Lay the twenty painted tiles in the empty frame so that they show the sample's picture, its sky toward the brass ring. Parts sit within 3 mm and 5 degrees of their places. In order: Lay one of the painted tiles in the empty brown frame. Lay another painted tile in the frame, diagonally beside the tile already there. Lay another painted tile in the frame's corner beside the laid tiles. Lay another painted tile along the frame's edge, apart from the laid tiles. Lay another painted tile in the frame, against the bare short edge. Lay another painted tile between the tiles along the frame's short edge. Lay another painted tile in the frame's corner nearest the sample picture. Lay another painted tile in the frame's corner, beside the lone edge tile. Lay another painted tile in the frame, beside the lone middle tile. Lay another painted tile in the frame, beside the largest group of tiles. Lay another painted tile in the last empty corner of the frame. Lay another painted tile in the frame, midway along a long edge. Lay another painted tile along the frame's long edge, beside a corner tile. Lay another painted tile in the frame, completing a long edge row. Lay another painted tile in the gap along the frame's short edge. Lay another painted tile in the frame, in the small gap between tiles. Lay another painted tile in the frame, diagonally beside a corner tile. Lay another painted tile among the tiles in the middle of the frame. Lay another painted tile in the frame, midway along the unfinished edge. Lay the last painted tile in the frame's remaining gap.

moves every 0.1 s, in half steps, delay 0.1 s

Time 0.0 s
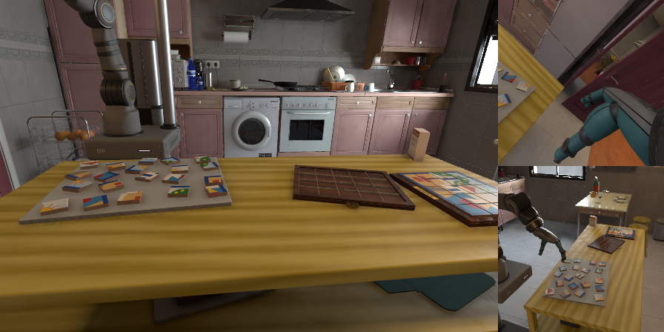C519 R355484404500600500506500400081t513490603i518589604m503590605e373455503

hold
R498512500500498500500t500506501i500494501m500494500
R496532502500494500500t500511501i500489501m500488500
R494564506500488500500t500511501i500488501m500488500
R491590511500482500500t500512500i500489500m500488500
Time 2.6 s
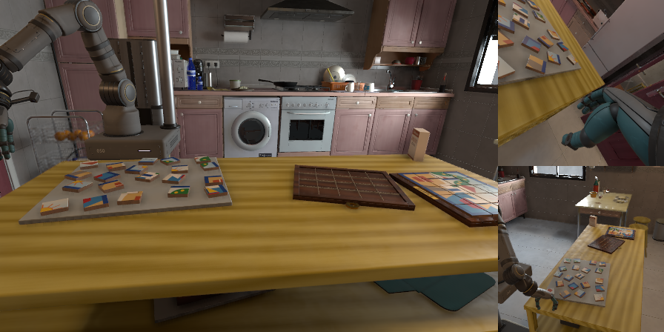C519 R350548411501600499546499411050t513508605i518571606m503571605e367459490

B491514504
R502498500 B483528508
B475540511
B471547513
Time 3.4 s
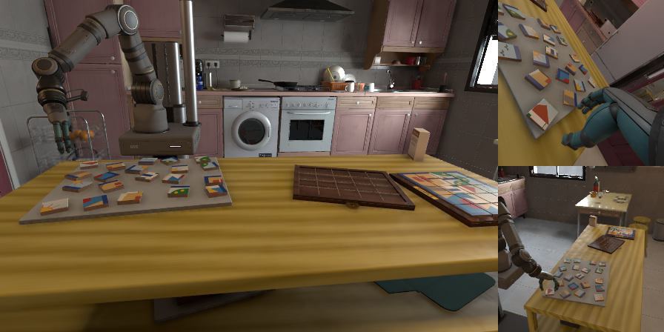C519 R382548429500600499551499414050t513508605i518571606m503571605e397459509

B492513504
hold
hold
hold
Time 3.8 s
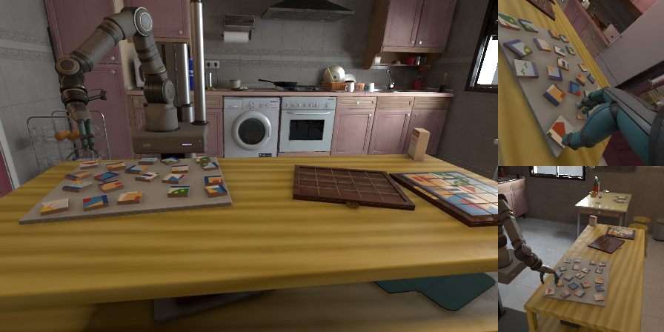C519 R388548432501600499552499415050t513508605i518571606m503571605e400459512

hold
hold
hold
R496502498
R494510498
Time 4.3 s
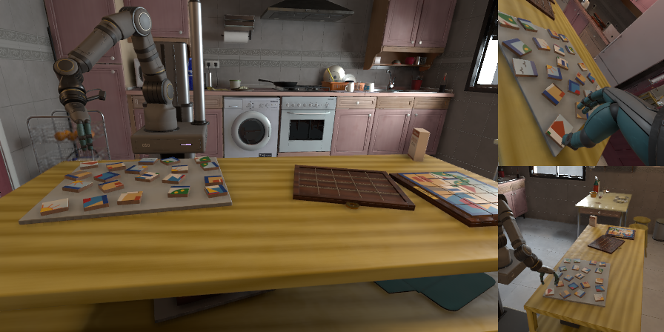C519 R388548432501600499552499415050t513508605i518571606m503571605e400459512

R494532500
R496554500
R498564500
R498558500
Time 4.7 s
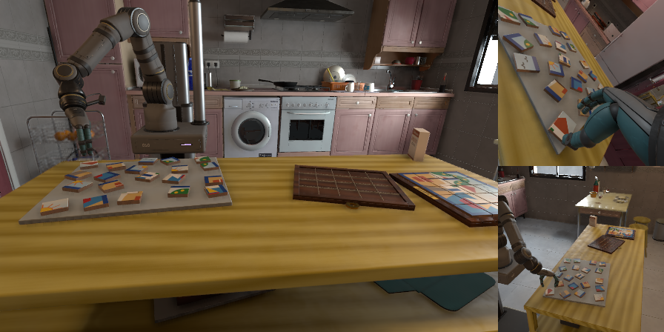C519 R387556432501600499552499415050t513508605i518571606m503571605e399461507

R500540500
R500524500
hold
hold
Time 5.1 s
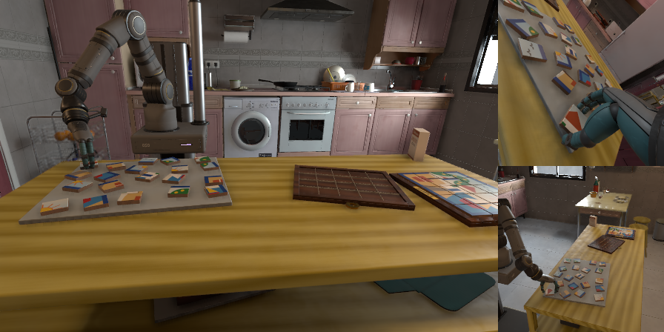C519 R387562432501600499552499415050t513508605i518571606m504571605e397463504

R500502500
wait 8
Ri500499499
hold
hold
hold
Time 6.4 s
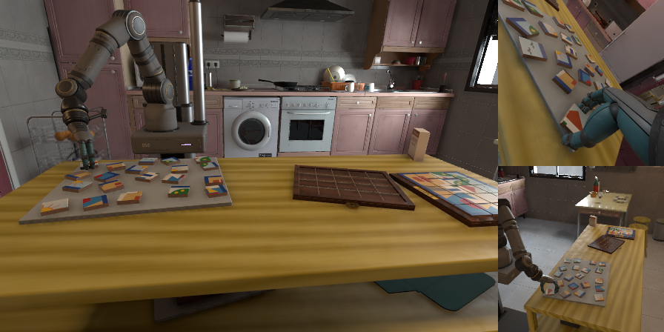C519 R387562432501600499552498415051t513508605i518571606m503571605e397463504

Ri500501501
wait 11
Ri500499499m500499501
hold
Rt500505500i500495500m500494500
Rt500510500i500494501m500492500
Rm500495500
Rt500499500i500495500m500495500
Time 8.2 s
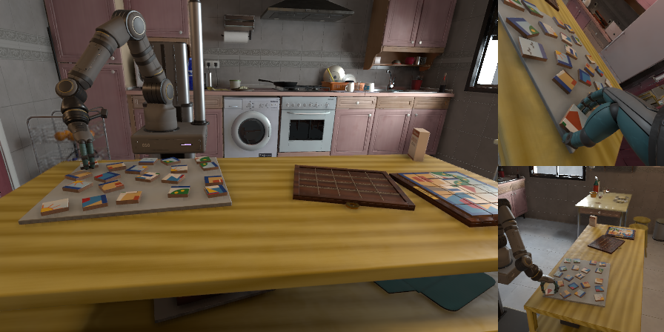C519 R387562432501600499552498415042t513511605i518567606m504567605e397463505

Rt500500499i500498500m500499500
Rt500504499i500497499m500498499
Rt500506499
Rt500506500
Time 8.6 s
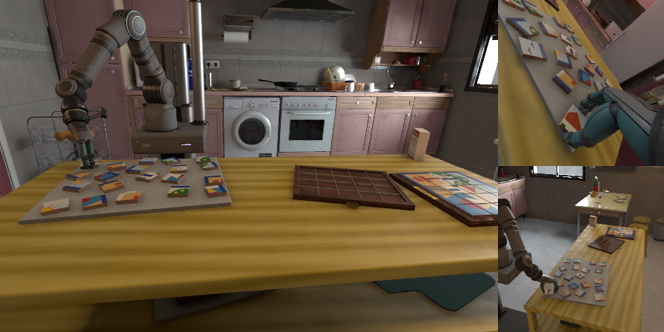C519 R387562432501600499552498415041t513511604i518565605m504565605e397463504

Ri500497500
Rm500498500
R500492498
R500478500
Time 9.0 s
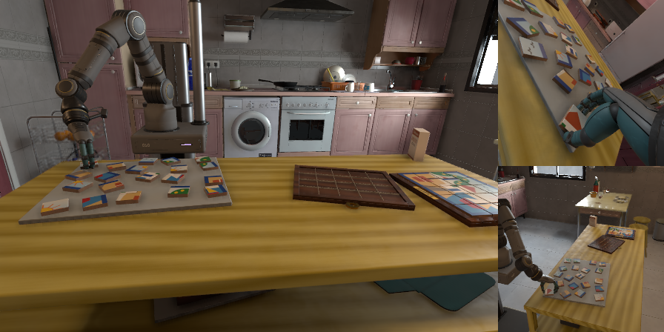C519 R387561432501600499552499415041t513512605i518565605m504566605e397463505

R505466492500502500500
R516462479500506500500
R537464459500512500500
R560462443500518500500
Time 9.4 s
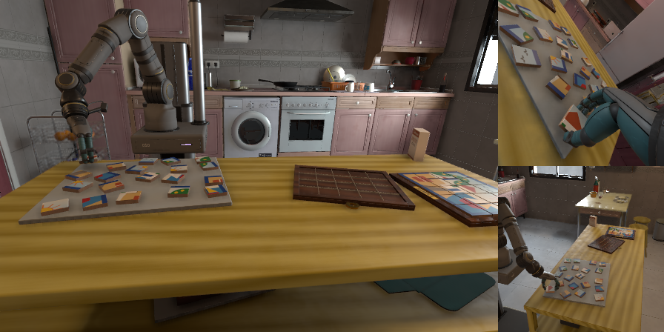C519 R389555429501600499549499413041t513512605i518565605m504566605e400461507

R586466439500524500500
R606476444500526500500
R621490459500528500500
R628496472500530500500
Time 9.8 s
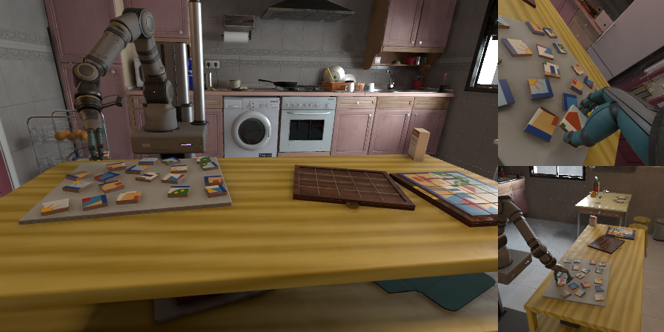C519 R407551419500600500535499406041t513512605i518565605m504566605e407461507

R631498488500530500500
R632498500500530500500
R631500514500532500500
R630500524500534500500
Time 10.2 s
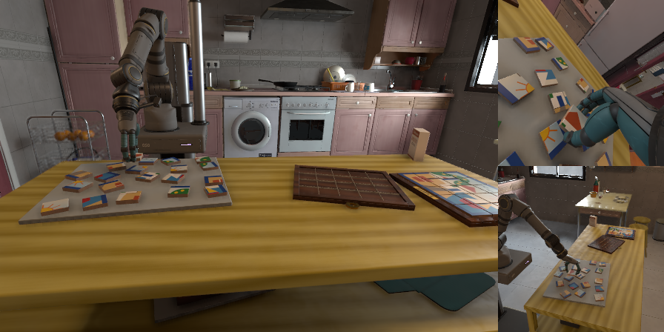C519 R434551419500600500514500401041t513512605i518565605m504566605e421461509

R632498526500534500500e634534550
R634498516500534500500
R629504504500534500500
R614514493500530498500
